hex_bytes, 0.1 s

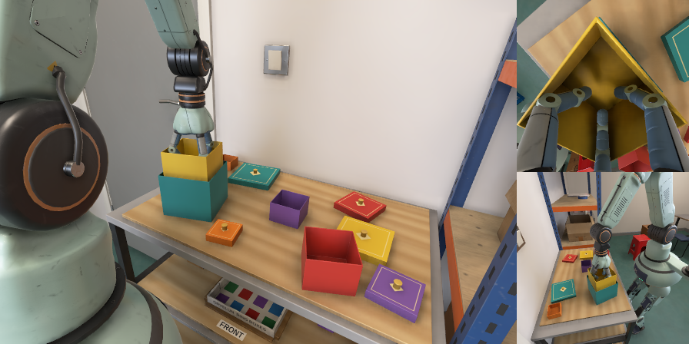R -149 283 634, 0 100 -1, 100 0 3, 38, tips 0 -28 147, 24 14 147, -23 13 146. Base. Camera 417, 1 43 90, 100 -3 0

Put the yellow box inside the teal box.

7FF7FC8B38008008008C1800800800800800800800800800800800800
